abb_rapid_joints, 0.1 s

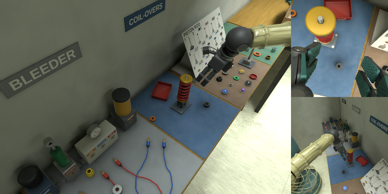R joints 138 56 56 115 -80 -75 -132, 707 -290 218, 33 -1 -94, 7 -100 3, 77. Torso joints 484. Camera 429 372 818, 48 -47 -74, -71 -70 -1
MoveAbsJ [137.7,56.0,55.7,114.8,-80.2,-74.8,-131.6], vmax, fine, tool0;
g_MoveTo 77.4;
Set_torso [484.2];

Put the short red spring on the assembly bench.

MoveAbsJ [138.4,52.9,56.4,114.0,-83.1,-71.8,-125.9], vmax, fine, tool0;
g_MoveTo 82.5;
